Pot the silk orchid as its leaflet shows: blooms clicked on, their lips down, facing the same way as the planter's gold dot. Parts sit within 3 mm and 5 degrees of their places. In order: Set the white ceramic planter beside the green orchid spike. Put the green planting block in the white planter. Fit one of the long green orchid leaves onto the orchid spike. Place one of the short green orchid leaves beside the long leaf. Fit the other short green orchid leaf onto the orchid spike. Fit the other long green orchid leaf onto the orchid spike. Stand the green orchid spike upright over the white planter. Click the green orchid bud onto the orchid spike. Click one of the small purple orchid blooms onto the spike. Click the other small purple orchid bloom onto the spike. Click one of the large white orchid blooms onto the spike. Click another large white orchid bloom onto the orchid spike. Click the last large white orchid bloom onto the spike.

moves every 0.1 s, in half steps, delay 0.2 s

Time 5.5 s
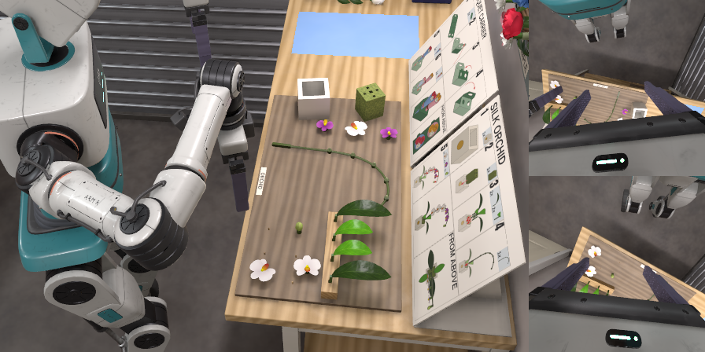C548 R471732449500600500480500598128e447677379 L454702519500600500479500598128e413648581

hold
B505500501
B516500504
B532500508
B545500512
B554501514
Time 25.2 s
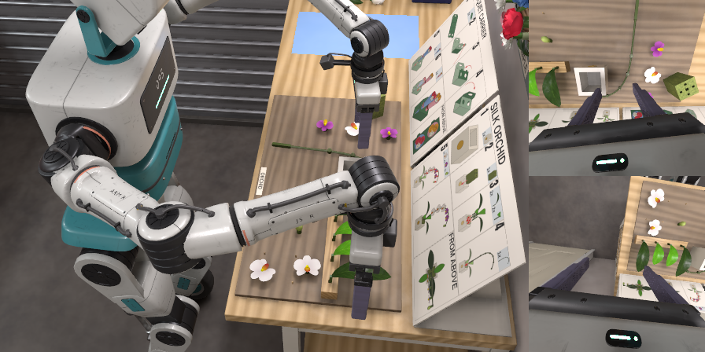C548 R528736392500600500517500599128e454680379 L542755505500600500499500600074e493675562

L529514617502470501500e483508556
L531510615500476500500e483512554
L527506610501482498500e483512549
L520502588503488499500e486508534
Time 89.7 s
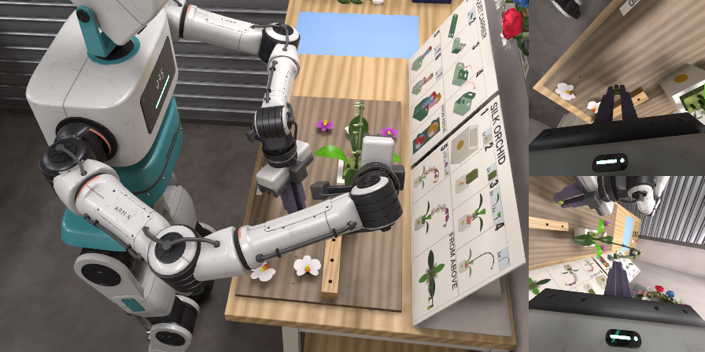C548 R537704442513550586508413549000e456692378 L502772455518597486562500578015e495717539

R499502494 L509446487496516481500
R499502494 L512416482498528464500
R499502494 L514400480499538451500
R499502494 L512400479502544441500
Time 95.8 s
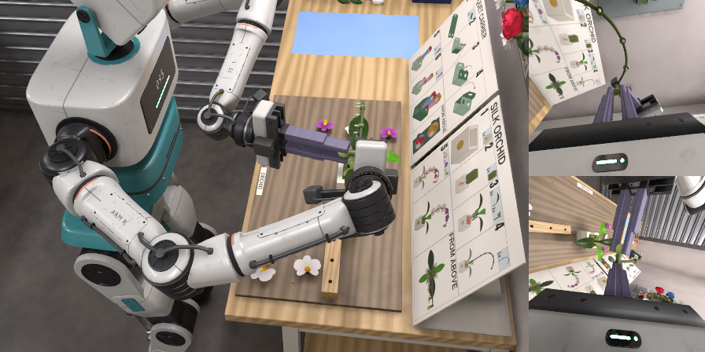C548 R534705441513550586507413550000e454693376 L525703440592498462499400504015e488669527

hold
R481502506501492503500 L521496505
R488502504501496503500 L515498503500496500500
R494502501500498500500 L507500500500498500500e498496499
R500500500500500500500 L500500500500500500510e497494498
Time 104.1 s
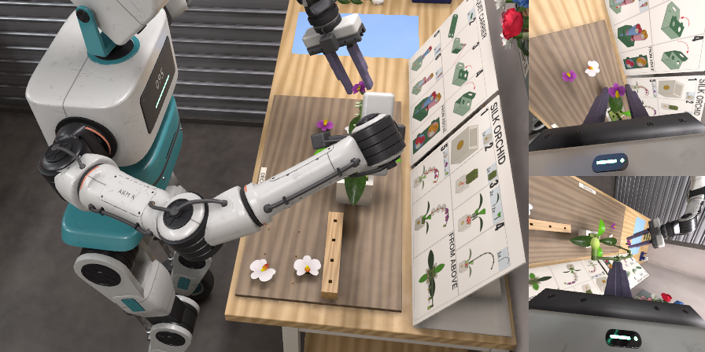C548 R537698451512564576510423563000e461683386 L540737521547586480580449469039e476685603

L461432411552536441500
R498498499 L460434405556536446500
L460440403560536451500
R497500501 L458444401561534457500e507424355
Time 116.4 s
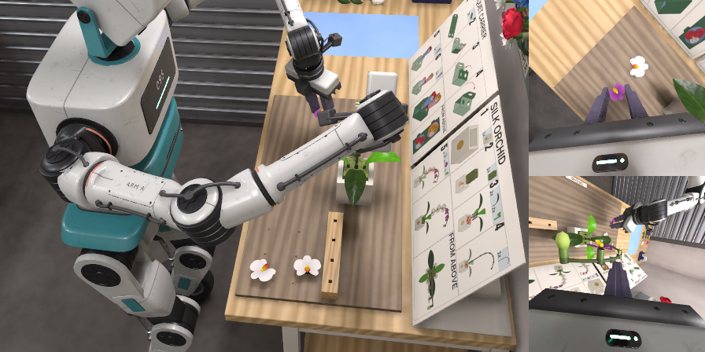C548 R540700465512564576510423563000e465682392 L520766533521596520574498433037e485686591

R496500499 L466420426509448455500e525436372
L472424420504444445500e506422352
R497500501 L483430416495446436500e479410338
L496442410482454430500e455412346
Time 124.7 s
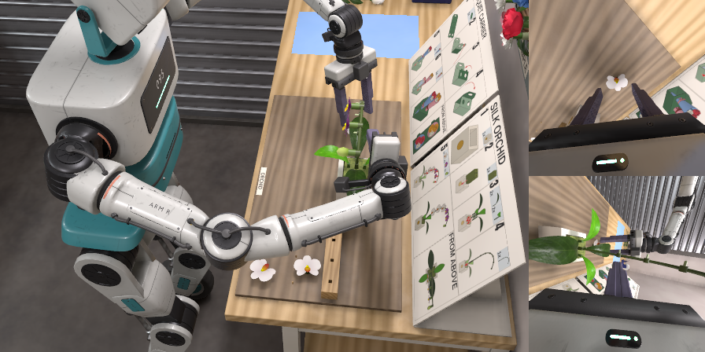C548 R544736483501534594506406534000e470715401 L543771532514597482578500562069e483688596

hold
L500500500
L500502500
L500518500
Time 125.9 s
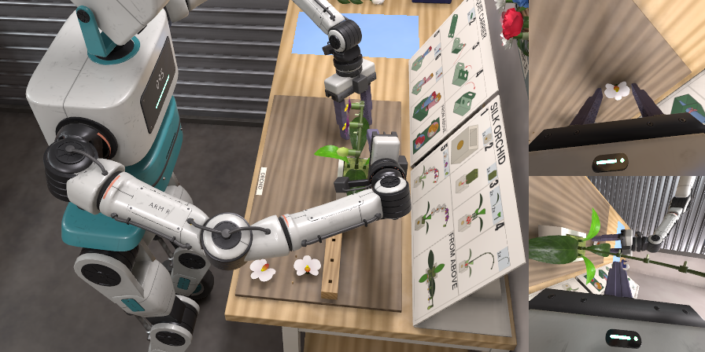C548 R544735483501534594506406534000e470715401 L543781532514597482578500562069e484693595

L500500500500500500497
L500500500500500500496
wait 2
L500500500500500500497
hold
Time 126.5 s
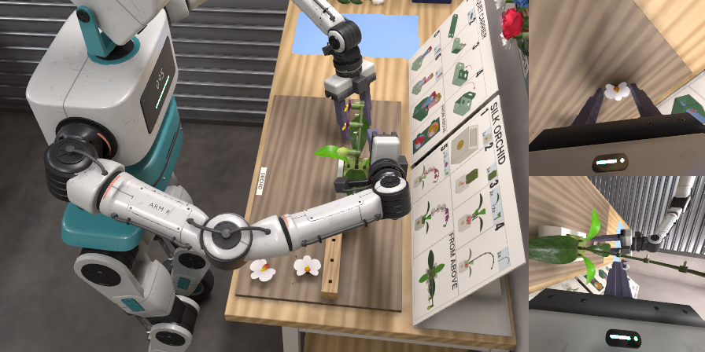C548 R544735483501534594506406534000e470715401 L543782532514597482578500562065e484693596

L500500500500500500497
hold
L500500500500500500497
hold
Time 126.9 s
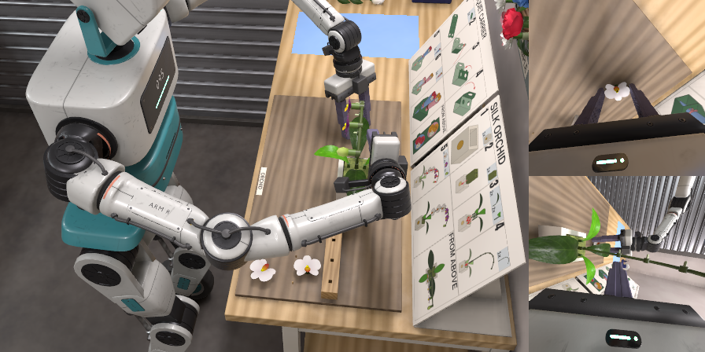C548 R544735483501534594506406534000e470715401 L543782532514597482578500562059e484693596

L500498500
L500490500500500500497
L500480500
L500472500e497480501
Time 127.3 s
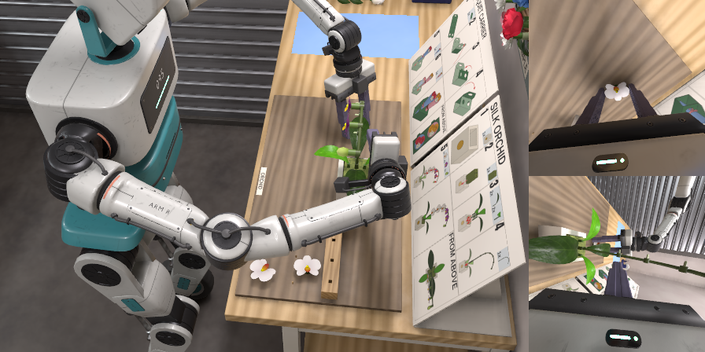C548 R544735483501534594506406534000e470715401 L542781532514597482578500562056e484693596

L500470500e497480501
L500470500500500500497
L500474500500498500496
L500484500
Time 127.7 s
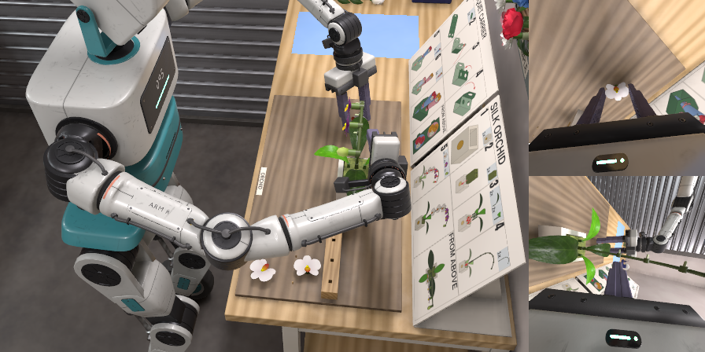C548 R543735483501534594506406534000e470715401 L542775532514597482578500562053e483690596

hold
L500500500
hold
hold
R497500501 L492474494496498488500
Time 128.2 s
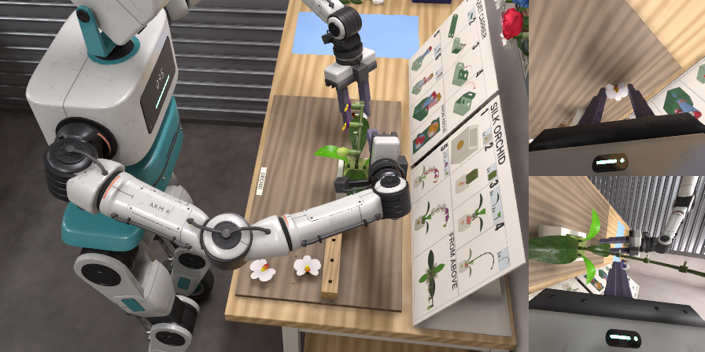C548 R544735483501534594506406534000e470715401 L542772532514597482578500563051e483689596

L486444493491492474500
R494498501500502500500 L485414497486484457500
R494500501 L490398500479480442500
R496502499 L502406487475480437500
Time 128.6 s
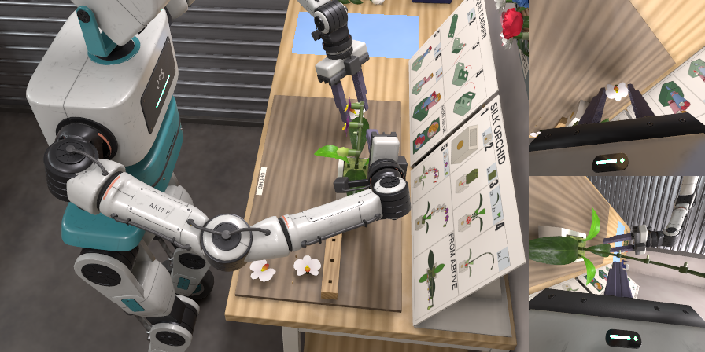C548 R543735483501534594506406534000e470715401 L541764531528594479575492566051e478687601

R497500501 L515428471474480439500
R500500500 L512454457474482446500
R500502500 L501470452476484450500e518532491
R497500501 L495476451477484453500e537540477
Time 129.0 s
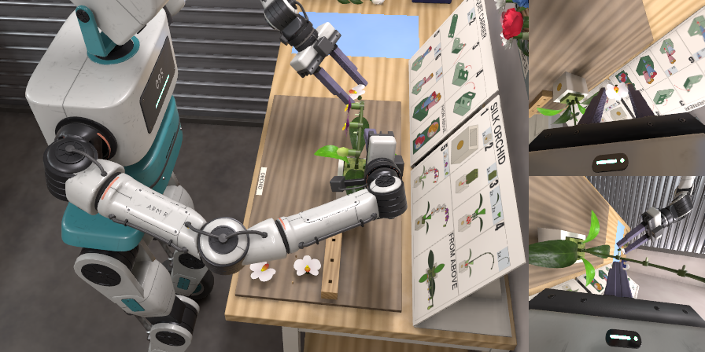C548 R542735484502534594506406534000e469715399 L541746527570566472555475580051e465689614

R497500501 L488476451473486450500e550554462
R497500501e498504499 L478476447470486448500e560570444
Re498504499 L468474444467486446500e571578417
R498500499 L452472431464486446500e578590386
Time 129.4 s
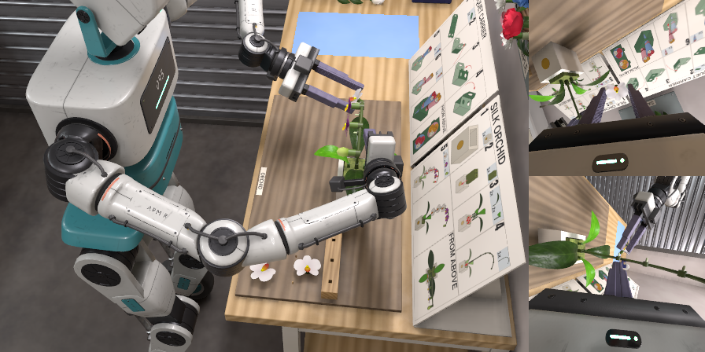C548 R542736484502534594506406534000e469716398 L539741516591532472536475590051e472698609

L436474413463488451500e559624364
R498500499 L433478406468490461500e523642370
R497500501 L441484412476494474500e492628391
L474490429487496484500e483588426
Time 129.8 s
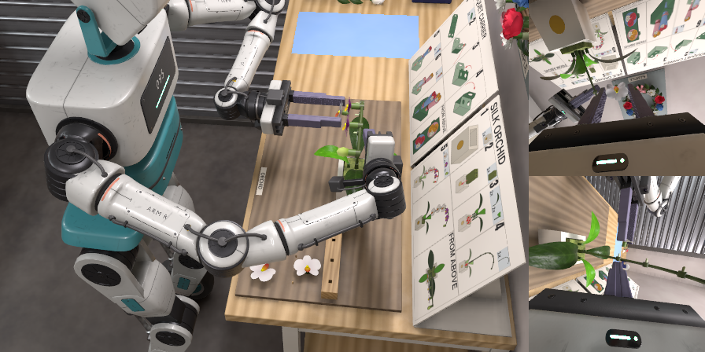C548 R542735484502534594506406534000e469716398 L527736500597491478521490597051e487719586

R499500502 L509494448492498490500e483550457
R499500502 L531498468e487526487
L535500485e495508504
L525500495
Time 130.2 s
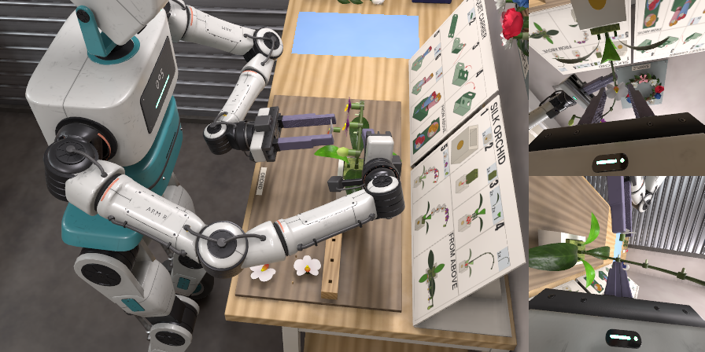C548 R541735484502534594506406534000e468716398 L524734486596478483516498599051e484740568

hold
hold
hold
hold
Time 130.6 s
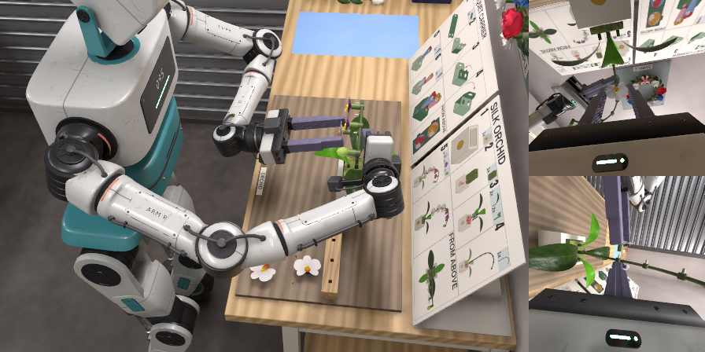C548 R541736484502534594506406534000e468716398 L528734485596478483517498599051e483741568

L504500498
L508500498498502499500
L511500498
R500500500 L510500500
L508500498
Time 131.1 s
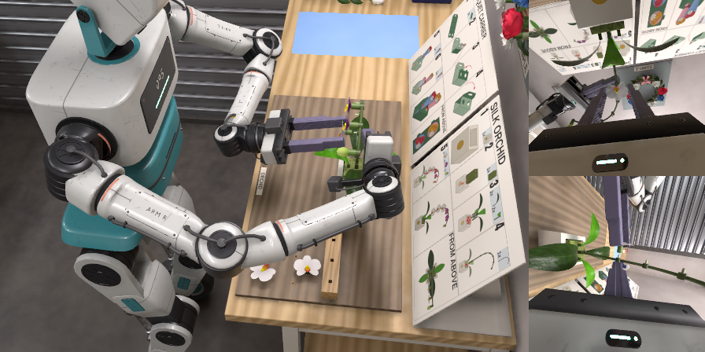C548 R541735484502534594506406534000e468716398 L529734484596478482518498598051e484741569

L508500498
hold
hold
L500500500500500500496
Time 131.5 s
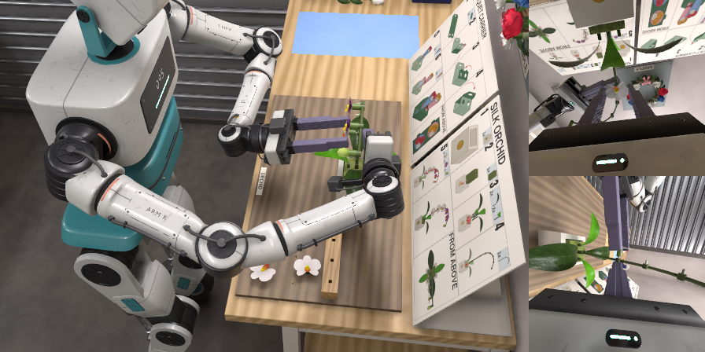C548 R541735484502534594506406534000e468716398 L531734484596477482518498598052e484740569

L500500500500500500509
L500500500500500500509
hold
L500500500500500500509
L500500500500500500509
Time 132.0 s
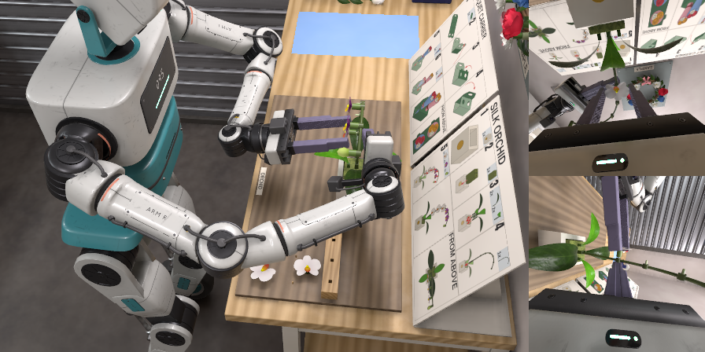C548 R541735484502534594506406534000e468716398 L531734484596477482518498598055e484740569

hold
L500500500500500500509
hold
hold
L500500500500500500490
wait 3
R494500501500498500500 L507500500
R489500505500494500500 L513500499500498500500
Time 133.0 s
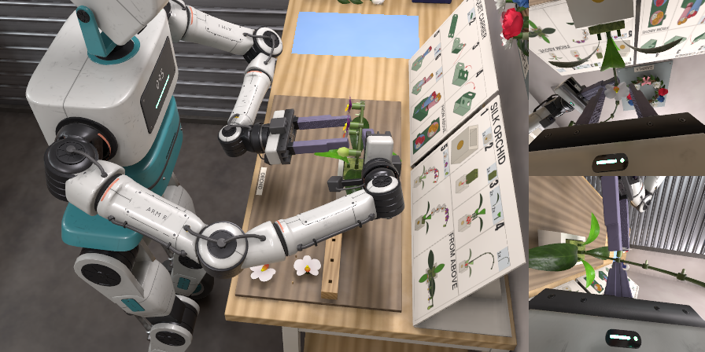C548 R541735484502534594506406534000e468716398 L531734484596478482518498598057e484740569

R484502509 L514500500
R478502511501492503500 L518500502
R472502512501488503500 L522498503
R468504515499486504500 L527498504502498501500
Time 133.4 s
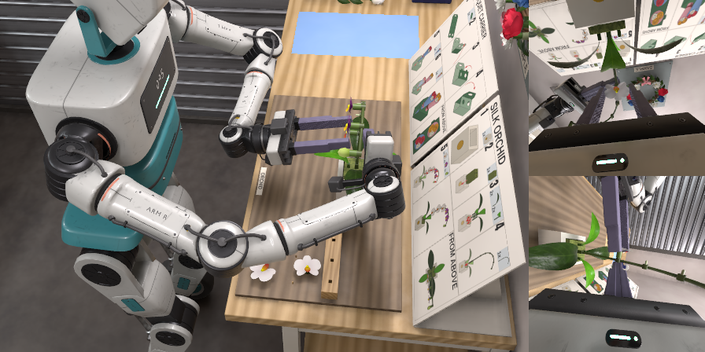C548 R541735484502534594505406534000e468716398 L532734484596477483517498598056e484740568

R467502516
hold
hold
hold
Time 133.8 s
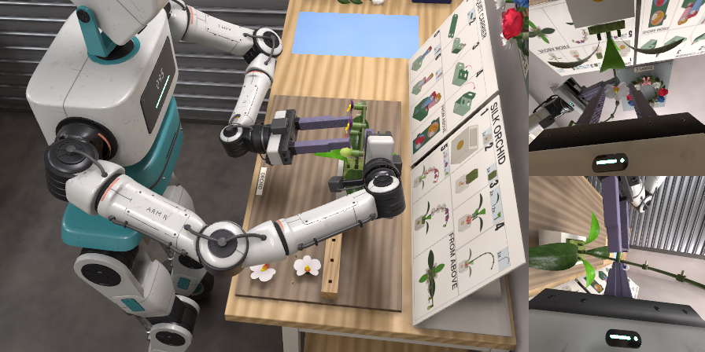C548 R541735484501534594506406534000e468716398 L532734484596478483518498598056e484740569

R477502513502490504500 L518500502
R484502509502494501500 L512500501
R493502503502496501500 L506500499500500500500
R498500499502498501500 L500500500500502500511
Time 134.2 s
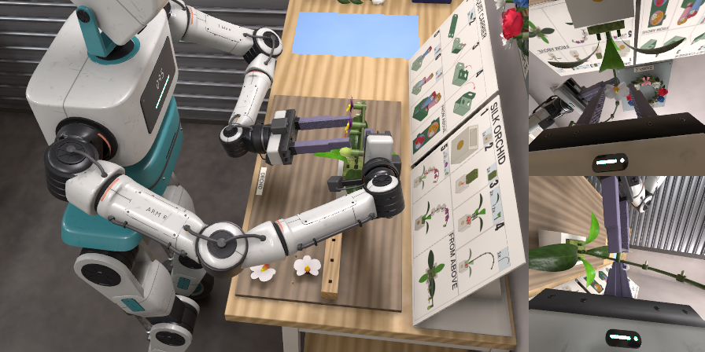C548 R541735484502534594506406534000e468716398 L532734484596478483517498598056e484740569

R500500500500500500500 L498500499
R501500498 L498500499
hold
hold
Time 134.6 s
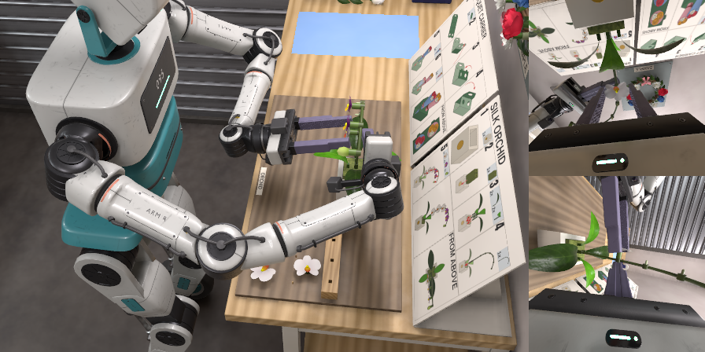C548 R541735484502534594505406533000e468717397 L532734484596477482518498598056e483741569

hold
hold
hold
R517502492499500502500 L478500504e501500498
R535504480498500503500 L454498507499500502500
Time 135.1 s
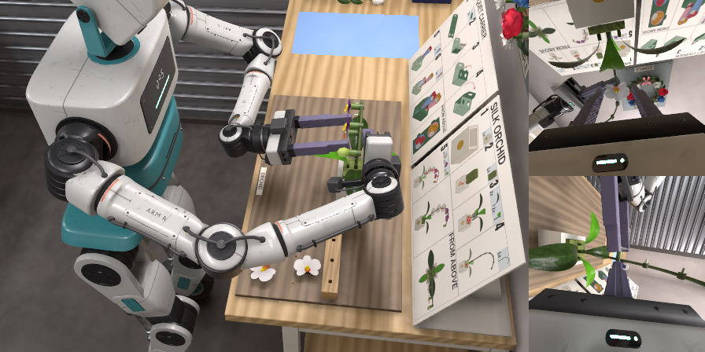C548 R541735484502534594505406534000e468717398 L532734484596478482518498598067e483741569

R532506454495500504500 L442492507497504505500e479526505
R517512429492502504540 L448482506492508509460e475526515
R501516409491502506540 L476460503485514514460e493498524
R488522400487502508540 L512442501480520523460e510468538
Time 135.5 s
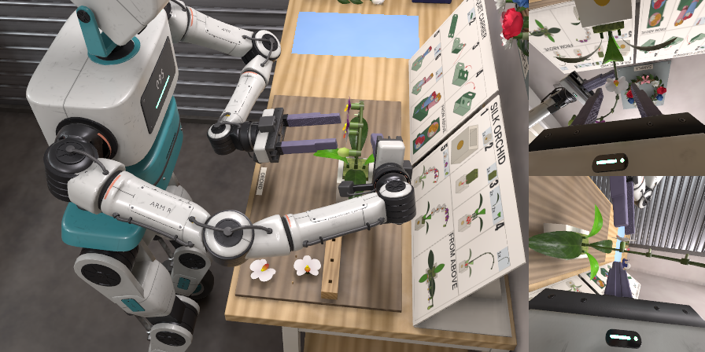C548 R546736479501535594507407535000e471714403 L524734485596479481519500598067e482743569

R476524397483502510540 L544434503470530533500e510440570
R467522400478502511540 L559436506460540545500e498418605
R460524403472498512539 L556446509452548552460e475410626
R455528402466496511500 L548456508451550554473e456412622
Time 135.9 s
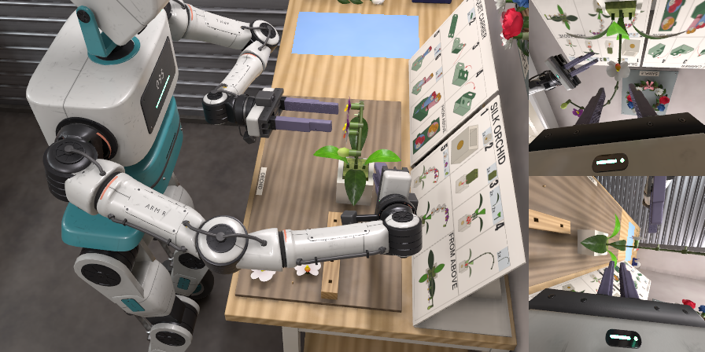C548 R544741458501544590513411543024e468711396 L525723486595492469532519593045e482738578

R454528404461494507500 L540464508456550554500e446416604
R453528410458494505500 L534468506460548552500e450416584
R463522436467494502500 L524474507469536539500e467430552
R479514467480496501500 L516482508483520522500e484456523
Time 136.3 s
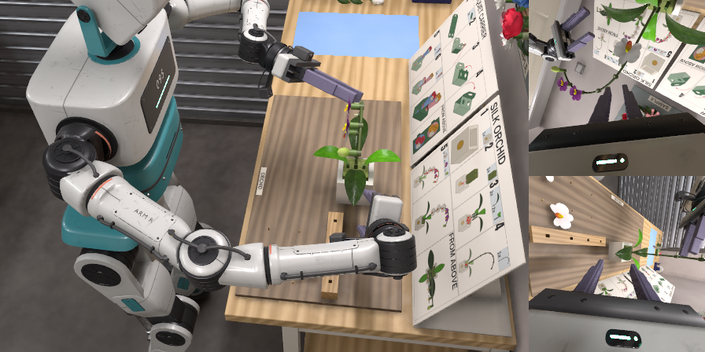C548 R534746436495564577519425564063e463706386 L536713487577511437544562565027e475719603

R487508484488496499500 L511494505494512513500
R490506486489498498500 L509498501496510509500
R490506486491498499500 L509496501496508509500
R487506487490498500500 L506496502496510509500
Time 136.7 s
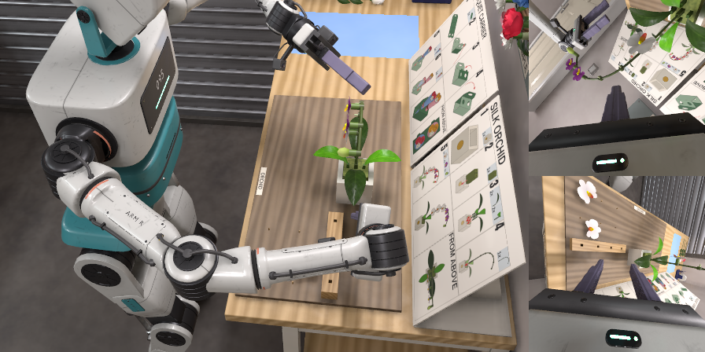C548 R529750427492577564517438577063e459703381 L539709488560515421540580545000e470708610

R487506487490498500500 L506496502496510509500
R490506486491498499500e492486490 L504496501496510509500
R490506486491498499500e494488491 L501498498498512511500e500456500
R488506485489498498500 L508494503496510509500
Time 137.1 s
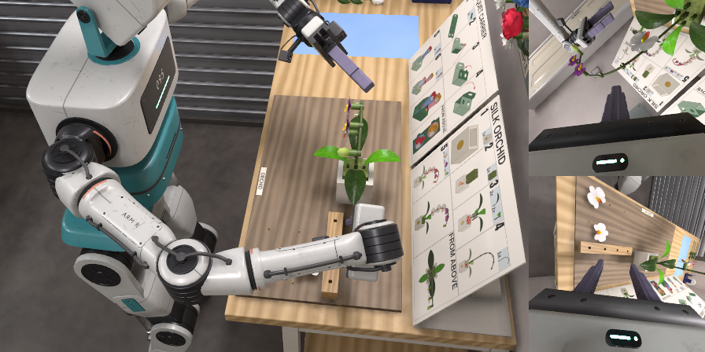C548 R526751424492581557516444581063e457702378 L541708489553516417537584540000e470702611

R488508485488498499500e494498491 L513494506496506509500e502480497
R490506486490498500500e494496491 L509494504496508509500e505498496
R480510484485496497500e487494484 L513490502497516515500e515522488
R464520482476494496500e469488474 L521486502499526523500e530530477
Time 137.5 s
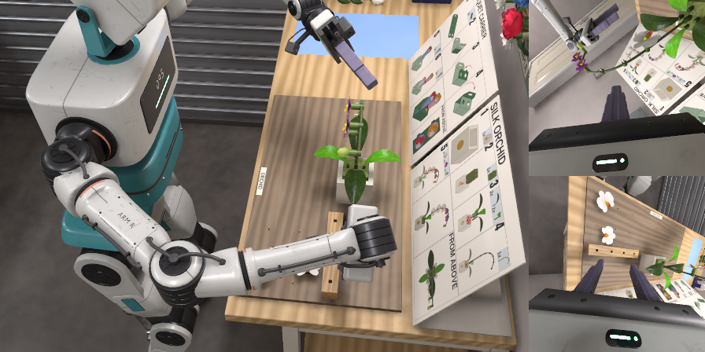C548 R524753420492586551514450586063e455700376 L542706489546517413534587535000e470695611

R453528480470494494500 L522480503500536529500e545520458
R447534496466494494500 L517482492504536529500e557506445
R445542521461494493500 L510492475511532527500e562498431
R449546543462494491500 L494512452521530529500e563490415
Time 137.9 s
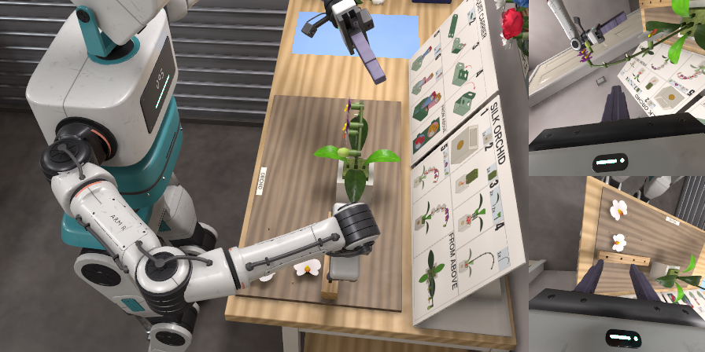C548 R517757417494593536509465593063e449698371 L547704490527522406525592529000e476699606

R457548556467494492500 L474528432532532531500e565468394
R468544551475496495500 L469528428532526527500
R476534535485498497500 L474518442526516518500
R485520519491498499500 L485508465518508510500
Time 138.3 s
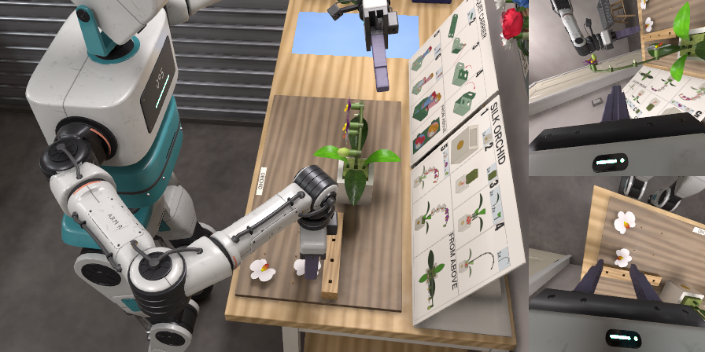C548 R506766425499600508504492600063e449696371 L545705480496539408512592538000e489696587

R493508507 L495502487
hold
hold
hold
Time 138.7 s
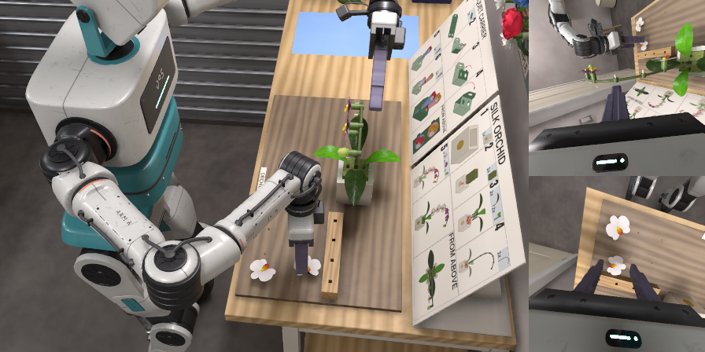C548 R503771429500600499503501600063e452697374 L541707471485550415508587550000e494691574

R502504501
R509518501
R513532502
R513536502502500501500
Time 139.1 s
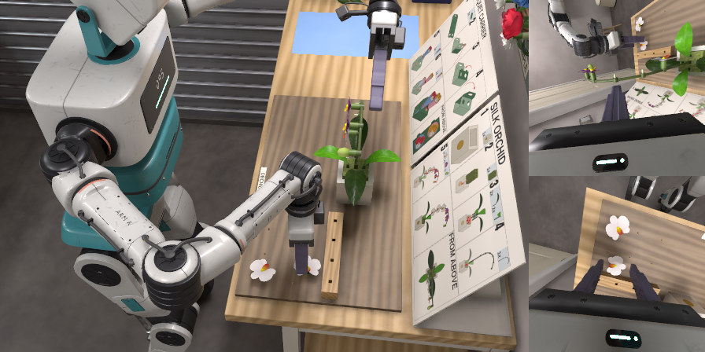C548 R503772429500600500503500600063e452697374 L541707472485550415508587549000e494691575

R512534501
R507528500
R503520499
R500510500
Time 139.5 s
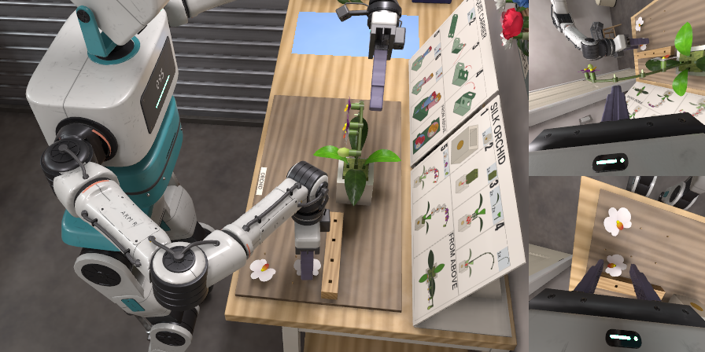C548 R505779430499600500503500600063e454701376 L541707472485550415508587549000e494691575

hold
R500500500
R500500500500500500497
R500500500500500500496
hold
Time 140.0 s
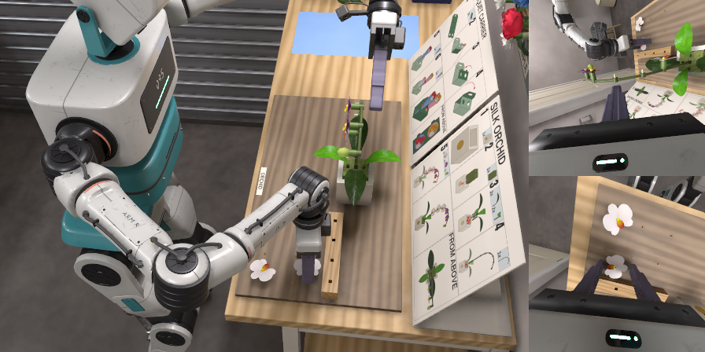C548 R506782430500600500503500600063e455702376 L541707472485550415508587549000e494691575

hold
R500500500500500500497
hold
R500500500500500500497
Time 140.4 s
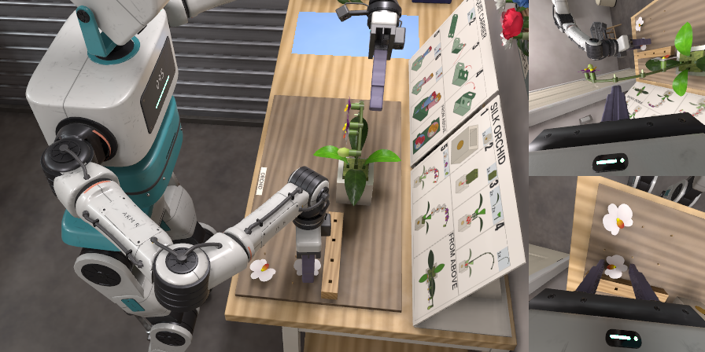C548 R506782430500600500503500600056e455702376 L541707472485550415508587549000e494691575

hold
R500500500500500500497
hold
hold
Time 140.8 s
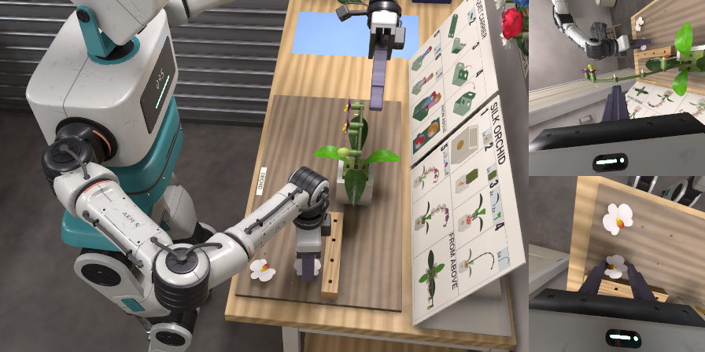C548 R506782430500600500503500600051e455702376 L541707472485550415508587549000e494691575

R500500500500500500497
hold
hold
R500494500
R500484500500500500497
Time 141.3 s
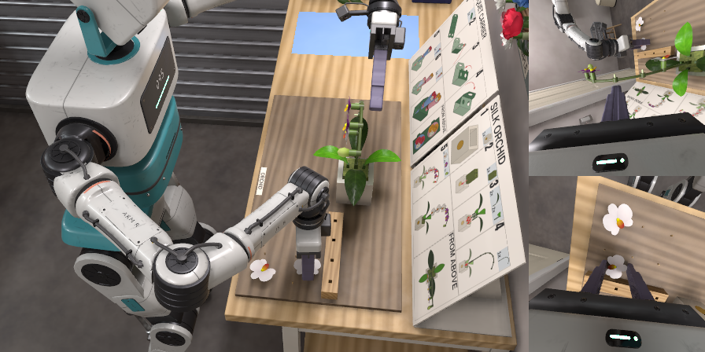C548 R506782430500600500503500600048e455702376 L541707472485550415508587549000e494691575

R500476500500500500496
R498472499
R498472499
R500472500
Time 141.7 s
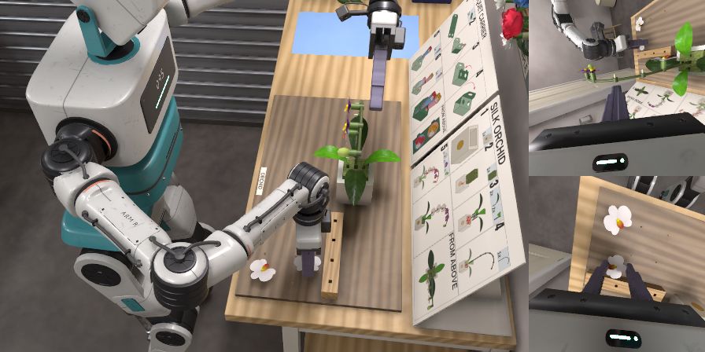C548 R506778430500600500503500600045e454701376 L541707472485550415508587549000e494691575

R500478500
R500490500
hold
hold
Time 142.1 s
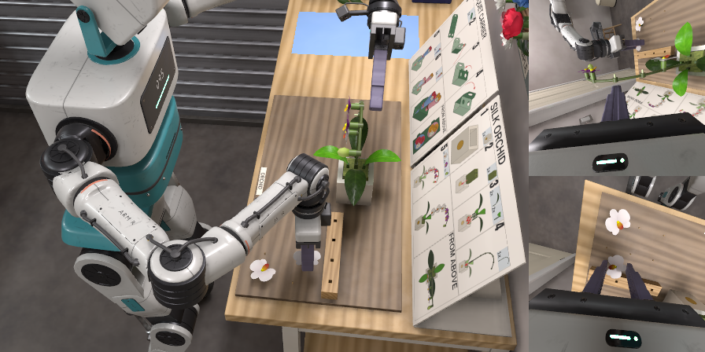C548 R506773430500600500503500600044e454699376 L541707472485550415508587549000e494691575

R503494507502480494500e497488498
R507488512501458488500 L499500502
R508480517498442484500 L499500502500498500500
R509474523498432482500 L499500502
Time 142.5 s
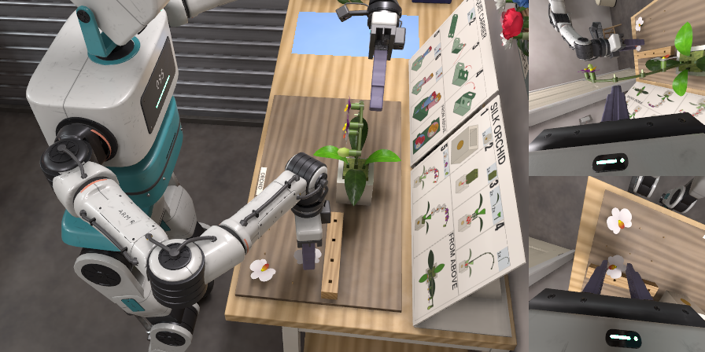C548 R506772430503600501492499600044e454698375 L541707472485550415508587549000e494691575

R508470527495424479500
R510468528490420476500 L499500502500498500500
R510466528484420474500e497482498 L497500501
R508466527478420475500e502478504 L496500502
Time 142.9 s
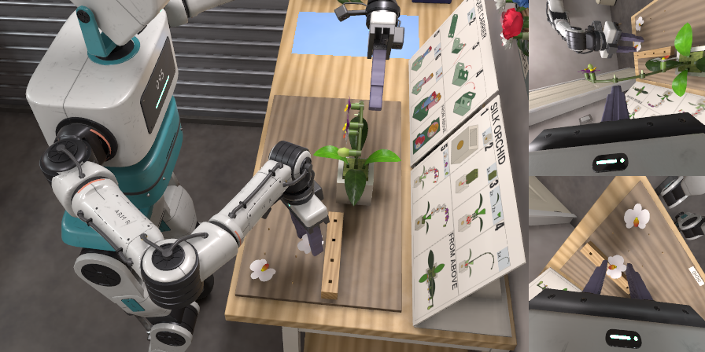C548 R508766436516599502443507582044e452696374 L541707472486550414507587549000e494691575

R508466524472420476500e502472504
R507466522470422477500 L497500501
R509466518465424476500
R508464517460426477500 L497498501
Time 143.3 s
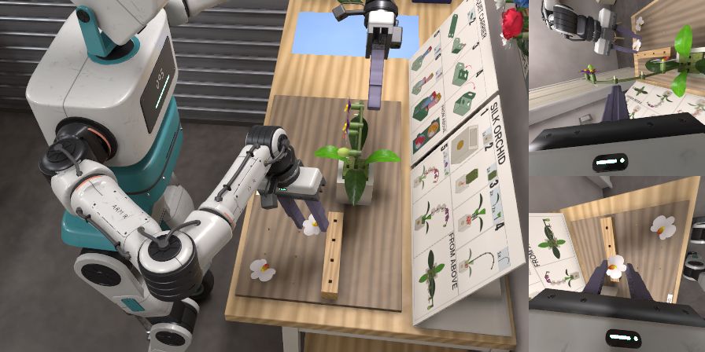C548 R510758441534594500411532532044e452691375 L541707472487550414507587550000e493691577

R506464516454430478500 L497500501
R507464514450432478500
R508462513447434478500e511460522
R508460513446436480500e509454526 L497500501
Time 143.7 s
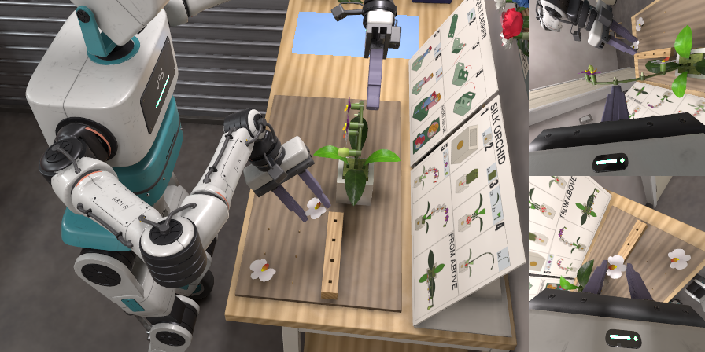C548 R511751445551586494417547470044e454686377 L540707472487550414507587549000e493691577

R508458513440440481500
R508458513437442482500 L497500501
R508456513435446482500
R508454513433448481500
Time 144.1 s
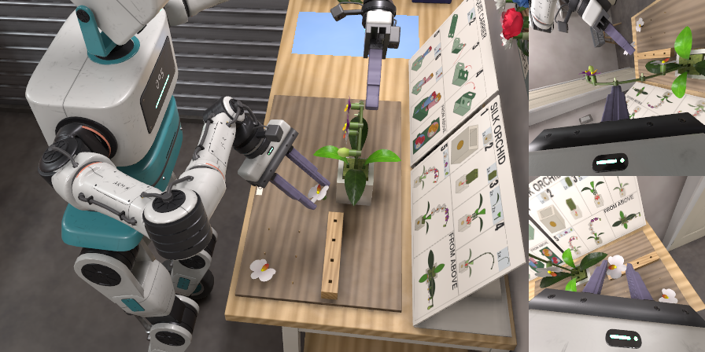C548 R513742448567573487451531419044e457676383 L540707472487550414507587549000e493691578

R507452514430452482500
R508450517428456482500
R508446520425460483500e501436566 L497500501
R506444523424462484500
